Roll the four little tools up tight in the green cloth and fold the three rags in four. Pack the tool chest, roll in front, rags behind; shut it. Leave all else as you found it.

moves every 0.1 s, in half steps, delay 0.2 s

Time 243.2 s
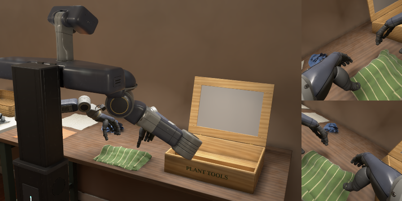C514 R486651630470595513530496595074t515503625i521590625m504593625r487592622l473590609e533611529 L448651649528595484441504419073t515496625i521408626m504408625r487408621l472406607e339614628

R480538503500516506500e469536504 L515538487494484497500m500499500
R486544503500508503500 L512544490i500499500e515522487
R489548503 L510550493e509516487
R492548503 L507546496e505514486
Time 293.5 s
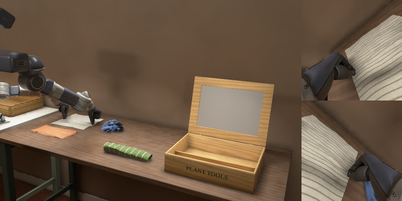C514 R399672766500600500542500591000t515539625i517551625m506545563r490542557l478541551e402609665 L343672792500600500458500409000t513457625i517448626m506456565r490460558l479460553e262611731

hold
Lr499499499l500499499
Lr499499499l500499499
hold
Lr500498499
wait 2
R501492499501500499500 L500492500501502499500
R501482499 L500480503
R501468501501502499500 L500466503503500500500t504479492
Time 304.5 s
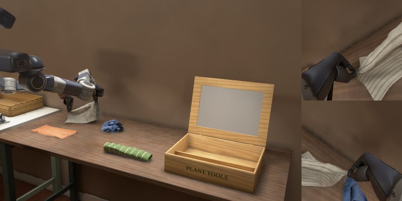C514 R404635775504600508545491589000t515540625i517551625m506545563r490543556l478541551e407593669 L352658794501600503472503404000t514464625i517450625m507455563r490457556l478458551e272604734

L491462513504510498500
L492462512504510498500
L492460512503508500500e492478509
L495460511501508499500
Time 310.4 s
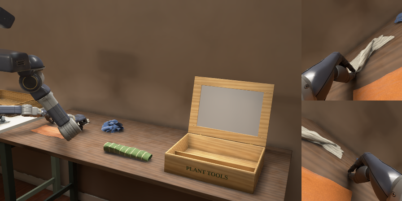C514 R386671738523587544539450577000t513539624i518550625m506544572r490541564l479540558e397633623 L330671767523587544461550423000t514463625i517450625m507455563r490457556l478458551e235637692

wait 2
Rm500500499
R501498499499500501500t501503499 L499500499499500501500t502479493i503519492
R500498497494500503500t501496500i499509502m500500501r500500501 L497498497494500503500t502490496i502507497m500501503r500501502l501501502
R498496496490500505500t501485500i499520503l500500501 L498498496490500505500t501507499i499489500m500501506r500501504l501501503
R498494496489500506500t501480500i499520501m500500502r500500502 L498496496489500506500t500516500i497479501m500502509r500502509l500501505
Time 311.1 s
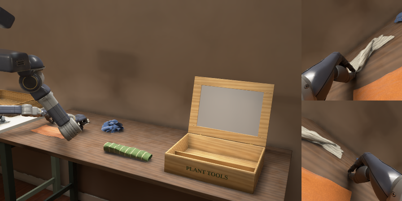C514 R386671738522587544539451578000t513539624i518550625m506544572r490541564l479540558e397633623 L330671767522587544461549422000t515463625i517450625m507455563r490457556l478458551e235637692

R498494496488500507500t500485499i498519499 L498494496488500507500t500517499i497476500m500501508l500501504
R497496494486500506500t500489500 L497494494486500506500t499514500i498485500m500500503
R497498494487500505500t501493500 L497496494486500506500t500511500m500500502r500500502l500500502
R498496496489500506500i499501500 L497496497489500506500t500508500i500500499m500499502l500500502
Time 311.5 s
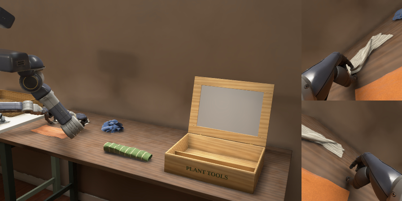C514 R386670737518592536541460582019t514523624i516570626m506544574r490540566l478540559e400631625 L329670766518592536458540418015t515474624i515430626m507457572r490459565l478460556e234634698

R498496496488500507500t501497501 L498496496489500506500t500506500i500501500
R498494496486500506500t500500501 L498496496489500506500
R497494497490500505500t500503500 L498494496489500506500t500499500l500501501
R497496497494500503500 Lt500496501
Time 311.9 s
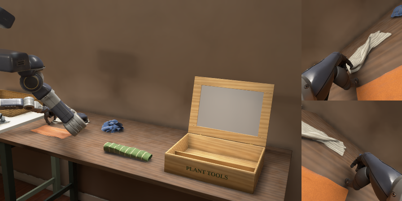C514 R385670736513595527543470585026t515518624i515573626m506544574r490540566l478540559e402629628 L329670765514595527457530415026t515483624i515428625m507456574r490459566l478460558e234631703

Lt500495501
Ll501500501
Lt500498500
R500496497 L500494497
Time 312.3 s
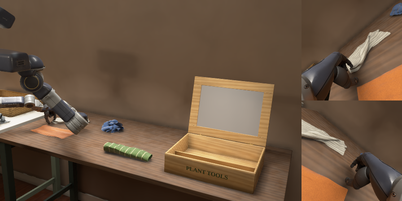C514 R385669736511597523543474586023t515521624i515573626m506544574r490540566l478540559e404627630 L328670764512597523456526414022t515480625i515428626m507456574r490459566l478461559e235630706

R501484496496500502500e513488509 L498482496496500502500
R501470493492500503500e520478516 L496470496492500503500
R501458493489498506500t500501500 L493458499489502506500
R498452493489492506500 L497454497488508507500
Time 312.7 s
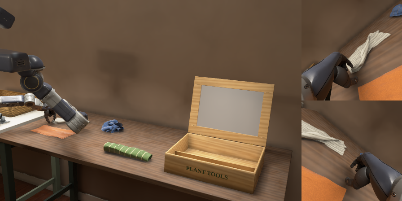C514 R385668736511597522544476587023t515521624i515573626m506544574r490540566l478540559e405626631 L328668764511597522456525414021t515478625i515428626m507456574r490459566l479461560e235629707

R496456493490482505500 L500458500489518506500
R493464493493474504500 L506464503492526503500e484454543
R493468493493470504500 L507468504493530502500e484450540
R494468495493470504500 L507468504492530503500
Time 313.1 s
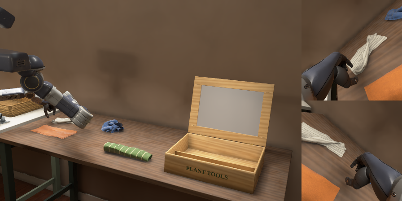C514 R384658734505599514536485592022t515521624i515573626m506544574r490540566l478540559e410620633 L328659764508599512447515416021t515478625i515428626m507456574r490459566l479461560e234622714

R494468495492470506500 L506468503492530503500
R493470493492472506500 L506468503492530500500
R493470493493472504500e527454506 L507470504492528500500
R491470495493470504500 L509470503492528503500
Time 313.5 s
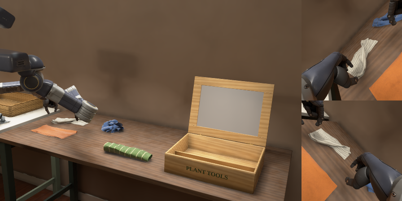C514 R383652733500600510517490598022t515521624i515573626m506544574r490540566l478540559e417612633 L329653764507600506431509428021t515478625i515428626m507456574r490459566l479461560e231612723

R493470496493470504500 L509468503492530503500
R493470496493472504500 L507468504493528502500
R493472496495474506500 L506474503493526502500
R491476495495478506500 L504478501493522502500
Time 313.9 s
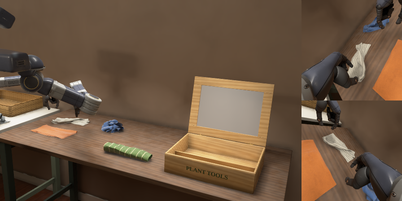C514 R381645732495600503493497600022t515521624i515573626m506544574r490540566l478540559e422603634 L331645766506600497416503446021t515478625i515428626m507456574r490459566l479461560e232603728

R494482495497484503500 L506482500496516502500e512480514
R497488497499490501500 L504488498497510500500
R500494497499496501500 L500494497
L499498499500502500500
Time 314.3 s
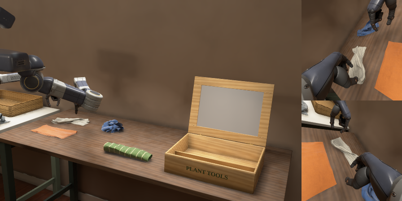C514 R380641731492600499478499598022t515521624i515573626m506544574r490540566l478540559e423599636 L333641766504600493409500459021t515478625i515428626m507456574r490459566l479461560e234598732

L499498499
R499500499500500500500
R499500501t500504500i500495499 L499500499500498500500t500499500i500501500
R499504510500500497500 L499504499500496500500
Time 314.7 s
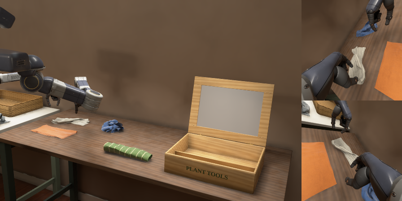C514 R380640731491600498477500597022t515521624i515573626m506544574r490540566l478540559e423598636 L333641766504600492408500461021t515478625i515428626m507456574r490459566l479461560e234598732

R499508518i500496500 L500508497501492501500
R500512530501502496500t500502500i500496500m500500499r500500499 L499512499501488501500
R500514538501504496500t500499500i500501500m499500500r500499500 L499514499501486501500
R499516545501504493500t500502500i500497499m499500500r500499500e487492546 L499516499501484501500
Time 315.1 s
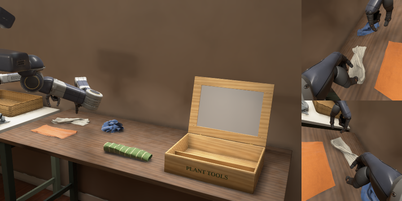C514 R380642734493600498478500597016t516525624i515569626m506544574r490540566l478540559e423598638 L333642766503600493410500457020t515478625i515429626m507456574r490459566l479461560e234598732

R499518548501504493500t499500500i499501500m500500501e486490547 L499518499501482501500
R502518548503504494500 L499518499503482503500
R502518548503504494500r500501500 L499516499503482503500
R500516547501504493500 L500516497501482501500e504506498
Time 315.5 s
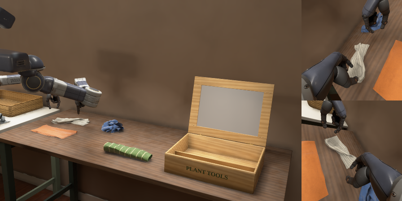C514 R380646745497600499480501598015t515526624i515568625m506543574r490540566l478540559e420597647 L332646766503600494416499446020t515478625i515429626m507456574r490459566l479461560e234600731

R500516547503504491500 L500518497501482501500e506506500
R499518548504504493500 L499518499503482503500e507510498
R499518548503502494500 L499518499503482503500e508514497
R500518547501502493500 L499518499503482503500e510512498
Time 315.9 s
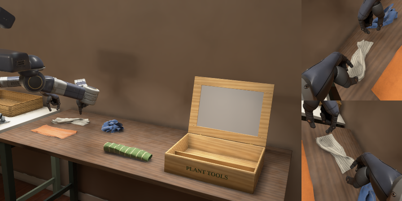C514 R381650756502600500483501599016t515525624i515569625m506543575r490540566l478540559e416597657 L332650767502600496424499435020t515478625i515429626m507456574r490459566l479461560e235601731

R502518548501504493500 L500518497501482501500e510512498
R502516548503504494500 L500516497503482500500
R500516547504504493500 L499518499503484503500
R500518547504504493500 L499518499503484503500
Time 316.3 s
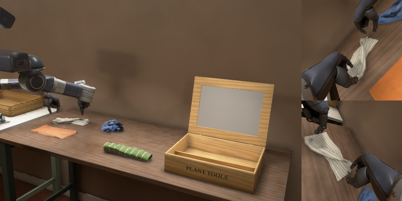C514 R381654765506600500485501599016t515525624i515569625m506543575r490540566l478540559e409596666 L332654767502600497433499426020t515478625i515429626m507456574r490459566l479461560e236604730

R500518547503504494500 L500518500501482501500
R501520545501504493500 L500520497501484501500
R501522540 L500522497501488501500
R504526528503502497500 L500522497
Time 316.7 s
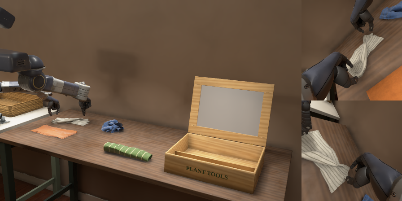C514 R382658776511599501488500599016t515525624i515569625m506543575r490540566l478540559e400596675 L332658767501600499443500418020t515478625i515429626m507456574r490459566l479461560e239608729

R505528515 L500520497
R504524507501500499500 L500516497
R503516503 L500510497e501500501
Le502496504
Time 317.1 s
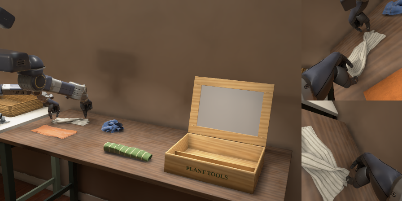C514 R383665784514599501489500599016t515525624i515569625m506543575r490540566l478540559e391597681 L332663767500600499447500415020t515478625i515429626m507456574r490459566l479461560e240611727

R500500497
L500500497
hold
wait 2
L501498499
